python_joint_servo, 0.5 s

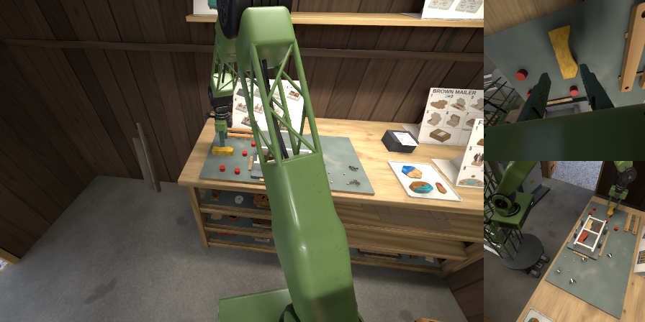R joints -11 37 103 -1 40 118, 829 145 938, 0 -1 -100, 96 -28 0, 53. Torso joints 606. Base. Camera 23 182 1534, 73 -11 -67, -15 -99 0
arm.servo_j([-0.189, 0.653, 1.800, -0.011, 0.694, 2.053])
arm.gripper.move(0.053)
torso.move(0.606)
base.move(0.000, 0.000, 0.000)

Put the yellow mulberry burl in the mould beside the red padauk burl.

arm.servo_j([-0.209, 0.692, 1.787, -0.006, 0.664, 2.069])
